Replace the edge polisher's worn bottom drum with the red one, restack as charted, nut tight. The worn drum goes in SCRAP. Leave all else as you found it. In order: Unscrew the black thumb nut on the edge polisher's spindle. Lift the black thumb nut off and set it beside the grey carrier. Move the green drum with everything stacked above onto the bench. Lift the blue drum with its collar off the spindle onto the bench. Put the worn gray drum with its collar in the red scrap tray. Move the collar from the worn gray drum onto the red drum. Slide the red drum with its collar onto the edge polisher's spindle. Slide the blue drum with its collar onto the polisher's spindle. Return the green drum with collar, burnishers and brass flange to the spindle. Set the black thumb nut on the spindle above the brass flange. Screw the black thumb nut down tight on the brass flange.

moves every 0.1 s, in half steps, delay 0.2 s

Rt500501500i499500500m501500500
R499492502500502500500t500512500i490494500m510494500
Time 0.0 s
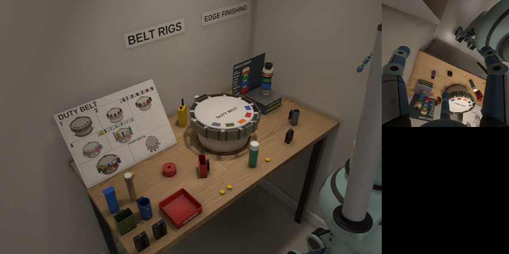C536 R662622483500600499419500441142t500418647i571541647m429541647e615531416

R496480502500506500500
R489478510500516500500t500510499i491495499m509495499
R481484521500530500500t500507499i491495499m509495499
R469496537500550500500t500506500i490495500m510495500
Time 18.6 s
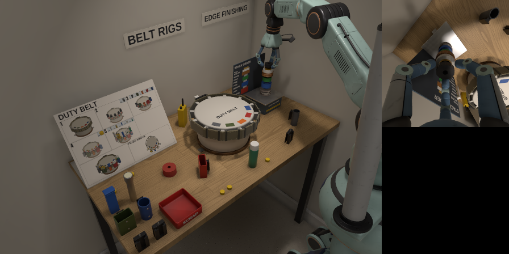C536 R584651576500600500425500434045t500470646i526515647m474515647e604578492

R500500500499606502500
R500500500500604500500
R500500500498604499500
R500500500497604501500
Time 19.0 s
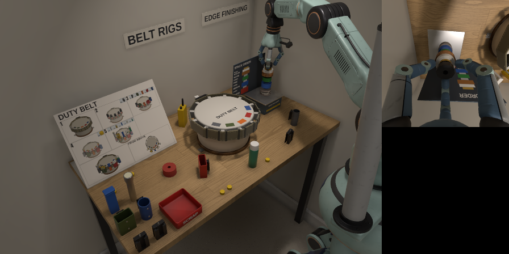C536 R584651576500600501400500508045t500469646i526515647m474515647e604578492

R500502500499604502500
R500502500500606500500
R500500500500606500500
R500500500500602500500
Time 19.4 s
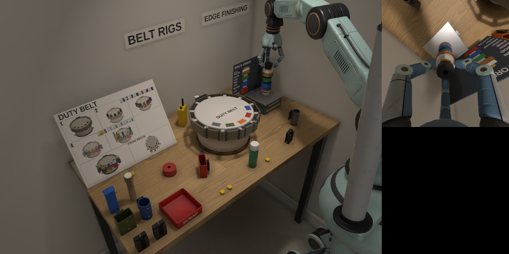C536 R584651576500600500429500570045t500469646i526515647m474515647e604579492

R500500500500604500500
R500500500499606502500
R500500500499604502500
R500500500500606500500
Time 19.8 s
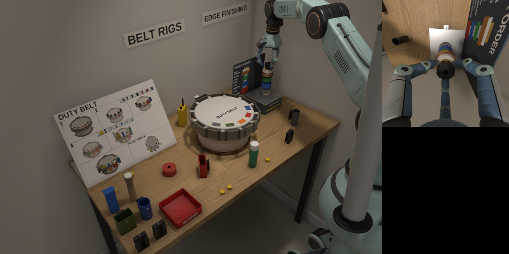C536 R584651576500600500499500600045t500469646i526515647m474515647e604579492

R500500500500604500500
R500500500500604500500
R500500500500604500500
R500500500499604502500
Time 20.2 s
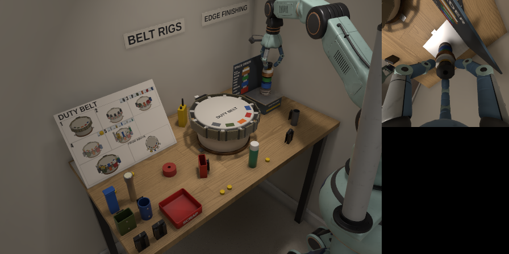C536 R584651576500600500571500570045t500469646i526515647m474515647e604579492

R500500500499604502500
R500500500500604500500
R500500500500602500500
R500500500500606500500
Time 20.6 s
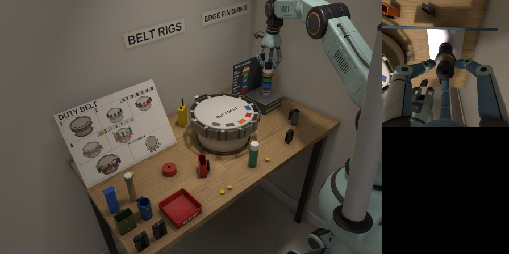C536 R584651576500600500600500498045t500469646i526515647m474515647e604579492

R500500500500598500500
R500500500500560500500
hold
hold
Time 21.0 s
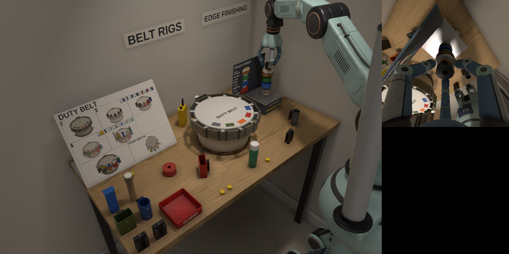C536 R584651576500600500573500432045t500469646i526515647m474515647e604578492

hold
Rt500505500i496497500m504497500
hold
Ri496497500m504497500
Rt500505500i495497500m505498500
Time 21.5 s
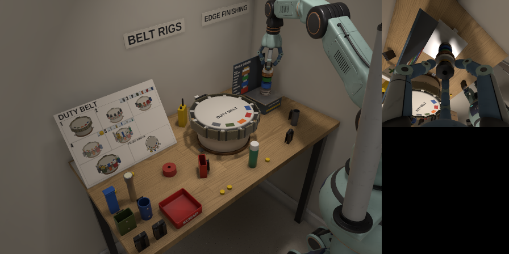C536 R584651576500600500571500429041t500472646i524514647m475514647e604578492

Rt500499500i495498500m505498500
Rt500501500i499500500m501500500
Rt500506498i493496497m507496497
Rt500512496i487493494m513493494
Rt500514494i483490491m517490491
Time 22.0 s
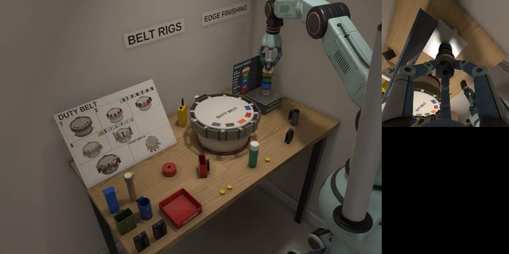C536 R584651576500600500571500430032t500475647i520512647m479512647e604578492

hold
R500500500500478500500
R500498500500436500500
R498498499500406500500
R498498499500396500500
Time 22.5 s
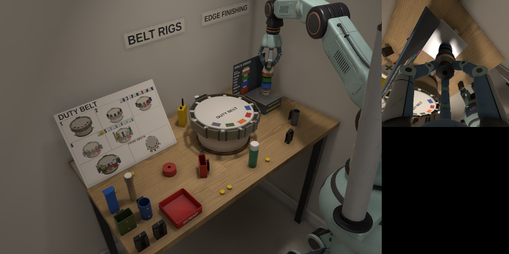C536 R584651576500600500589500455031t500476646i520512646m479511646e604579492

R500498500500394500500
R500498500500394500500
R498498499500396500500
R498498499500396500500
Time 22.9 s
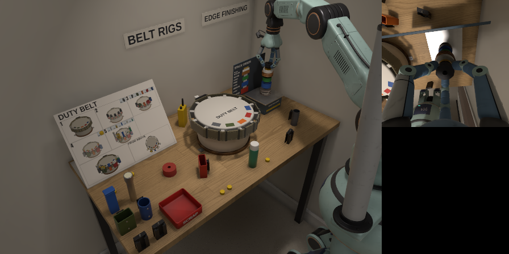C536 R584651576500600500594500533031t500476646i520512646m479512646e604579493

R501498498500396500500
R501498498502394501500
R501498498502396501500
R501498498501396498500
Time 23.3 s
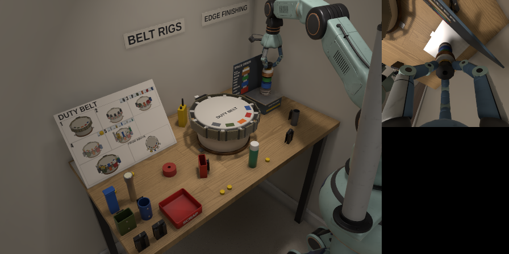C536 R584651576500600500551500586031t500476646i520512646m479512646e604579492

R500498500501396498500
R500498500500394500500
R501498498500396500500
R501498498500396500500
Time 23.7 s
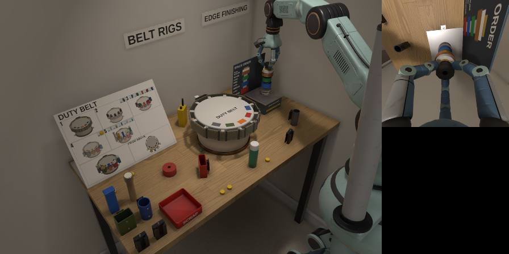C536 R584651576500600500465500594031t500476646i520512646m479512646e604579492

R500498500500396500500i485489492
R500496500500396500500
R501496498503396499500
R501498498503394499500
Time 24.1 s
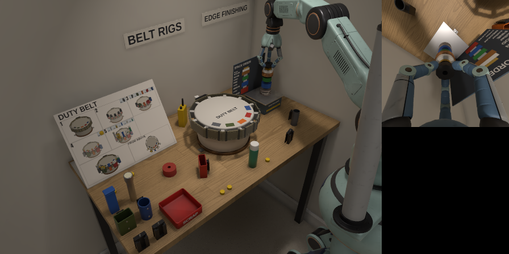C536 R584651576500600500413500550031t500476646i520512646m479512646e604579493

R500496500500394500500
R502496501500396500500
R502496501500394500500
R500496500503396499500
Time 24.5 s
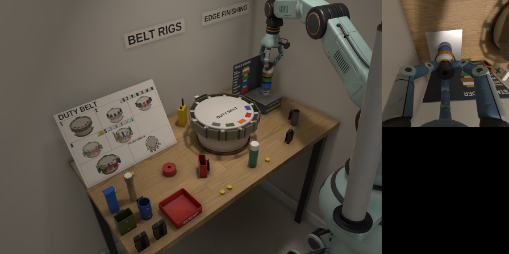C536 R584651576500600500404500473031t500476646i520512646m480512646e604579492

R500496500503396499500
R500496500500396500500
R500496500500418500500
R500496500500460500500
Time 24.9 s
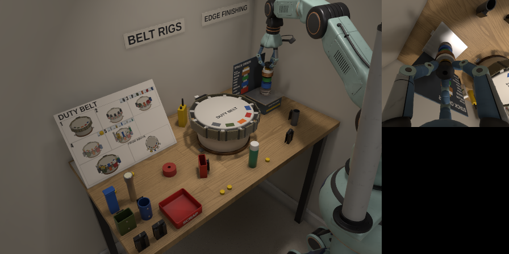C536 R584651576500600500451500413031t500476646i520512646m480512646e604579492

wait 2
Rt500509497i488492494m512493494
Rt500503499i496497498m504497498
Rt500499500i501501500m499500500
Rt500497500i503501500m497502500
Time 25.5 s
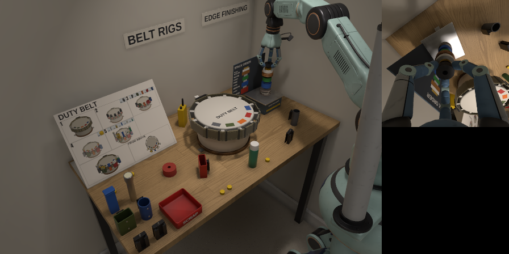C536 R584651576500600500467500405032t500476646i521512647m479512646e604579492

R500498500t500495500i504502500m496502500
hold
Rt500498500i503502500m497502500
hold
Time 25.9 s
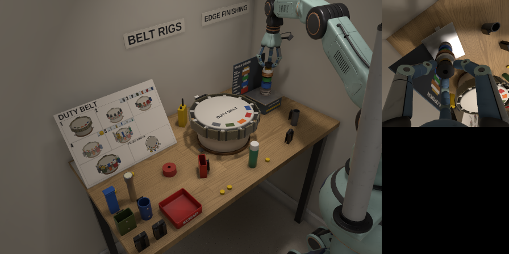C536 R584650576500600500467500405042t500470646i525514647m475514647e604579492

R500502500500508500500
R500500500500544500500t500499500
R500500500500582500500
R500500500500602500500
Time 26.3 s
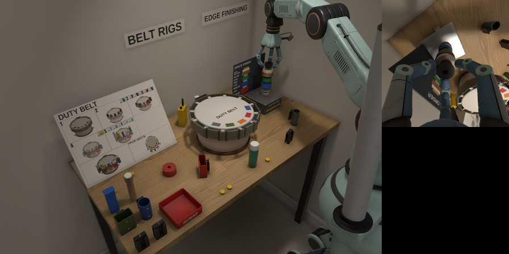C536 R584651576500600500454500411044t500470646i526515647m474515647e604579492

R500500500500604500500
R500500500500606500500
R500500500499606502500
R500500500499604502500
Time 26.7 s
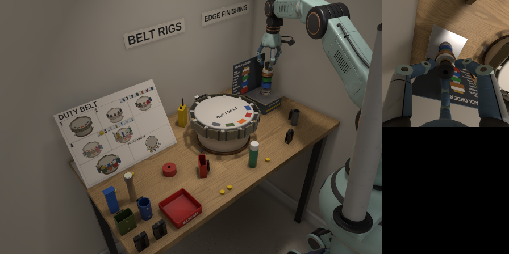C536 R584651576500600500402500479045t500469646i526515647m474515647e604579492

R500500500500604500500
R500500500500606500500
R500500500500604500500
R500500500499604502500
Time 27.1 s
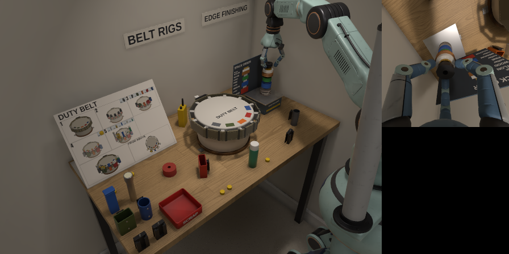C536 R584651576500600500411500546045t500469646i526515647m474515647e604578492

R500500500499606502500
R500500500497604501500
R500500500498604499500
R500500500500604500500
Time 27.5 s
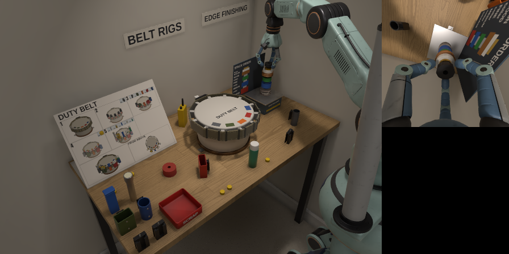C536 R584651576500600500471500596045t500469646i526515647m474515647e604579492

R500500500500606500500
R500500500500604500500
R500502500500604500500
R500500500499606502500
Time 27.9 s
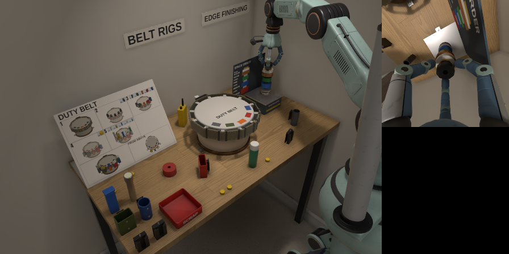C536 R584651576500600500547500588045t500469646i526515647m474515647e604579492

R500500500499604502500
R500500500500604500500
R500500500500606500500
R500500500500606500500
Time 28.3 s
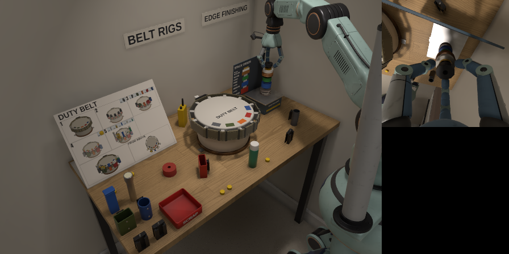C536 R584651576500600500596500528045t500469646i526515647m474515647e604579492

R500500500500604500500
R500500500500604500500
R500500500500596500500
R500500500500560500500
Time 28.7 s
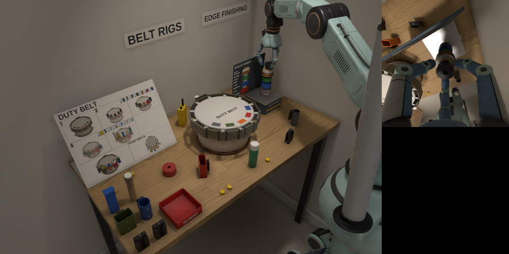C536 R584651576500600500587500451045t500469646i526515647m474515647e604579492

hold
R500500500500504500500
hold
hold
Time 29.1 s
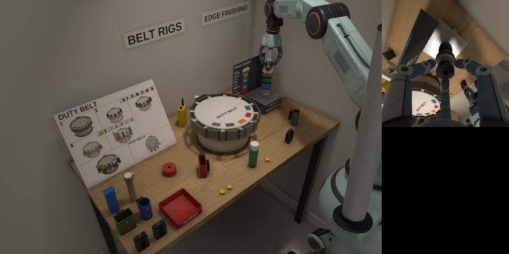C536 R584651576500600500570500429045t500469646i526515647m474515647e604579492

Rt500505500i495497500m504497500
hold
Rm504497500
Rt500505500i495497500m504498500
Ri499500500m505498500
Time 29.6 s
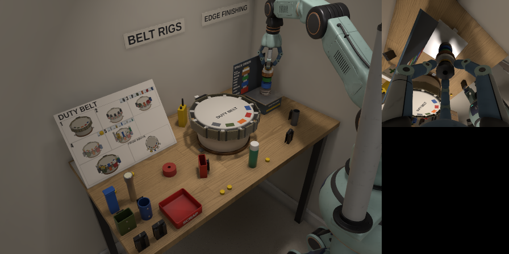C536 R584651576500600500570500429037t500474646i523513647m477513647e604579492

Rt500502500i497498499m503499499
Rt500506497i490494495m509495496
Rt500509496i486492494m512493494
R500500500500492500500i487493494
R500500500500456500500i488493495
R500498500500416500500i489493495
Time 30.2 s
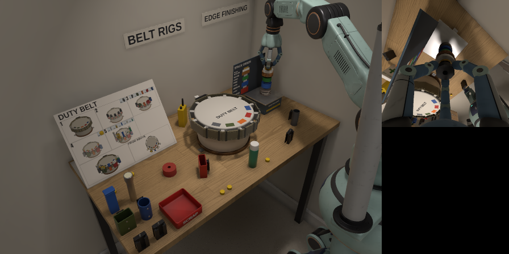C536 R584651576500600500575500434032t500476646i520512646m479511646e604579492

R500498500500398500500
R500498500500396500500i488492494
R500498500500394500500t500510496i486491494m514493494
R500498500500394500500t500512495i485490492m516492492
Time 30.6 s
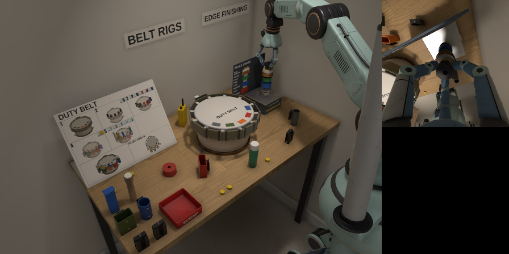C536 R584651576500600500600500503032t500476646i520512646m479511646e604579492

R500498500500394500500i484490492
R500498500502396501500
R501498498502396501500
R501498498500396500500
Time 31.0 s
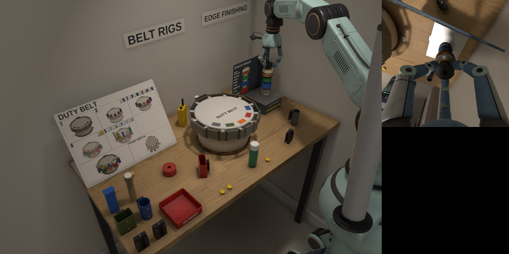C536 R584651576500600500575500567032t500476646i520512646m479511646e604579492

R500498500501394498500
R500498500501394498500
R501498498500396500500
R500498500500396500500
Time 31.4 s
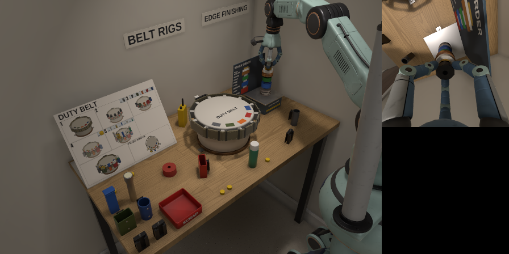C536 R584651576500600500495500600032t500476646i520512646m479512646e604579492

R500498500500396500500
R501498498500396500500
R501498498500396500500
R500498500503396499500
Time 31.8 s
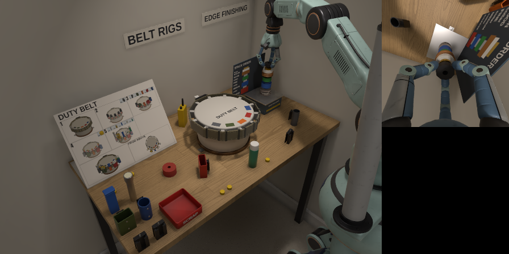C536 R584651576500600500432500573032t500476646i520512646m479512646e604579493

R500498500503396499500
R500496500500394500500
R500496500500394500500
R500498500500394500500
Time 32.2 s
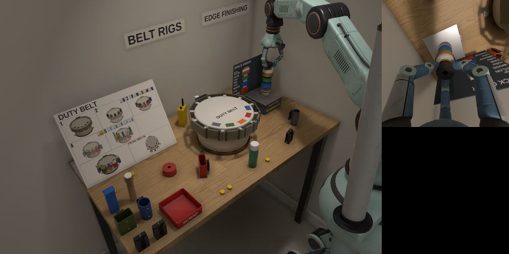C536 R584651576500600500400500503032t500476646i520512646m479512646e604579492

R500496500503396499500
R500496500503394499500
R500496500500394500500
R500496500500402500500
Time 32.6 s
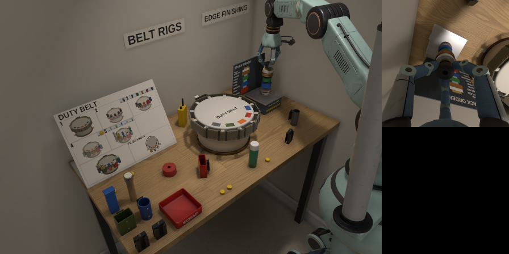C536 R584651576500600500428500431032t500476646i520512646m479512646e604578492

R500496500500440500500
R500498500500480500500
hold
hold
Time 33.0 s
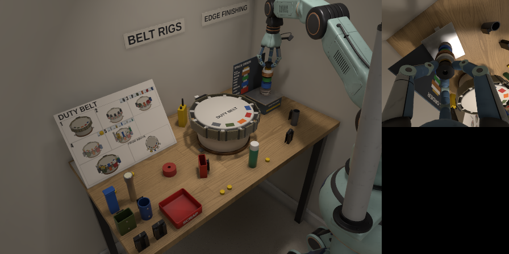C536 R584651576500600500467500406032t500476646i520512646m479512646e604579493

Rt500509496i488492494m512494494
Rt500503499i496497499m504498499
Rt500499500i501501500m499500500
Rt500497500i503502500m497501500
R500498500t500495500i504502500m496502500
hold
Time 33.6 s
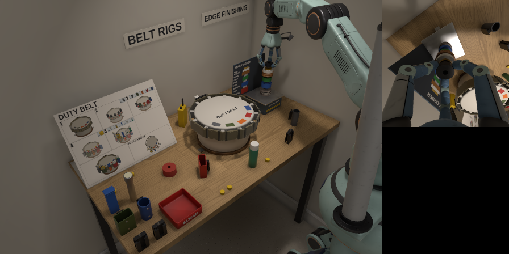C536 R584650576500600500467500406036t500474646i522513647m478513647e604579492

Rt500498500i503502500
Rt500499500m499501500
R500500500500506500500m499501500
R500500500500544500500
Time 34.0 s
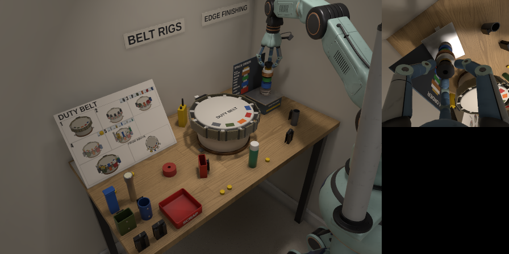C536 R584650576500600500467500406043t500471646i526515647m475514647e604579492

R500500500500584500500
R500500500500602500500
R500500500500604500500
R500500500500604500500
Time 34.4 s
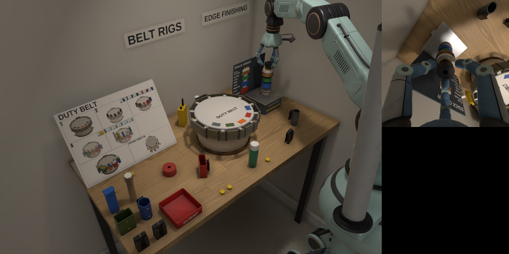C536 R584650576500600500418500443044t500470646i526516647m474515647e604579492

R500500500499604502500
R500500500499604502500
R500500500500604500500
R500502500498606499500
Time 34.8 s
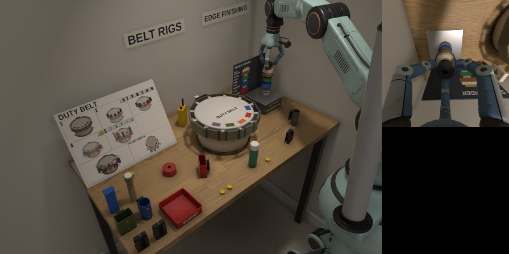C536 R584650576500600500400500507044t500470646i526516647m474515647e604578492

R500500500499604502500
R500500500499606502500
R501500498500606500500
R500502500498604499500
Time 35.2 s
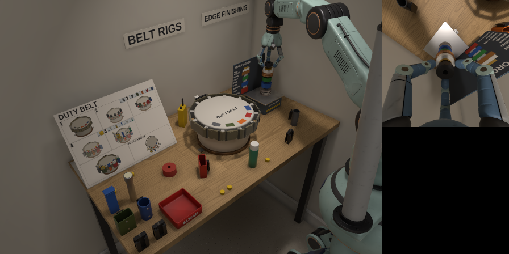C536 R584650576500600500436500577044t500470646i526516647m474515647e604579492

R500500500500604500500
R500500500500604500500
R500498500499606502500
R500500500499606502500
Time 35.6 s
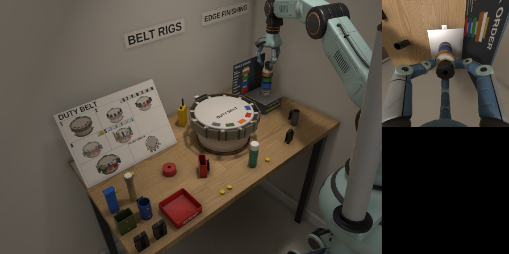C536 R584650576501600500510500600044t500470646i526516647m474515647e604579492

R500502500500604500500
R500500500500604500500
R500500500500604500500
R500500500500606500500
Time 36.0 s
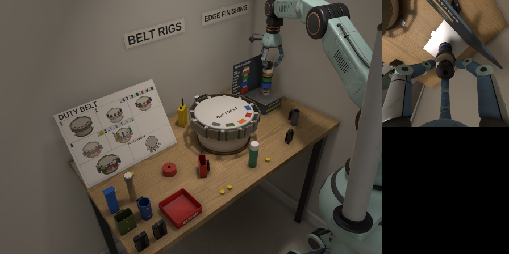C536 R584650576500600500584500555044t500470646i526516647m474515647e604579492

R500500500499606502500
R500500500499604502500
R500500500500602500500
R500500500500606500500
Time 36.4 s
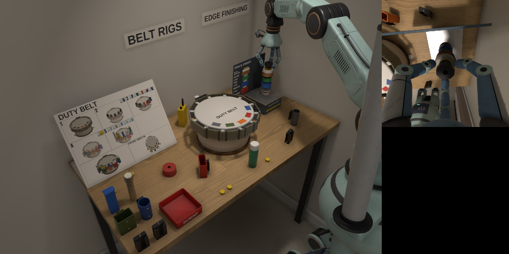C536 R584651576500600500599500489044t500470646i526516647m474515647e604579492

R500500500500598500500
R500500500500560500500
R500500500500522500500
hold
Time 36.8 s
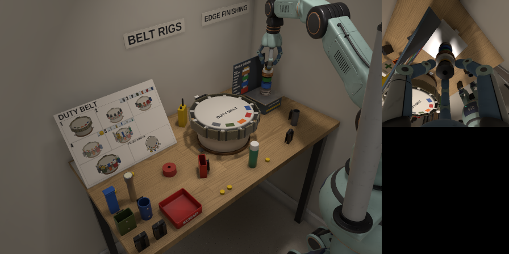C536 R584651576500600500572500430044t500470646i526516647m474515647e604578492

hold
Rt500504500i495497500m505498500
hold
Rt500504500i495497500m505497500
Rt500504500i495497500m505497500
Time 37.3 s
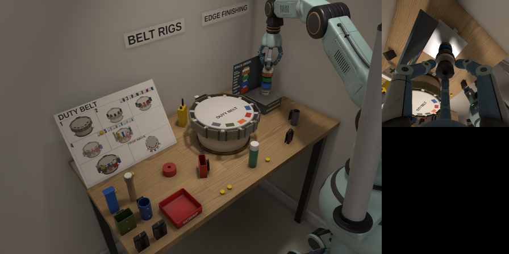C536 R584651576500600500571500429040t500472646i524514647m476514647e604578492

Rt500499500i495497500m500499500
Rt500503499i495497498m505497498
Rt500508497i489494495m511494495
Rt500510496i489493494m513493494
R497500501500492500500
